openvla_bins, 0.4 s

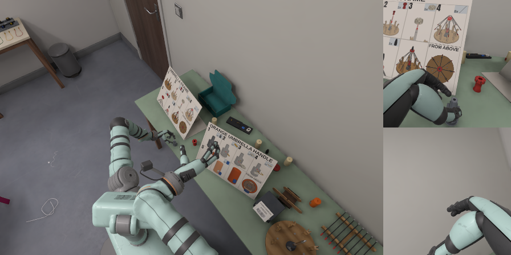R 20 55 665, 17 -63 76, 95 -9 -29, 81, tips 13 -10 103, 18 89 104, 3 90 105. L -123 82 1518, 72 61 33, -44 77 -46, 15, tips 13 -20 104, 13 -58 105, 5 -36 62. Base. Camera 1382, -5 -54 -84

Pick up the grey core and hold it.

128 128 128 128 128 128 255 128 128 128 128 128 128 128 128 128 131 131 130 128 128 128 43 128 126 128 128 129 128 128 128 128 128 128 128
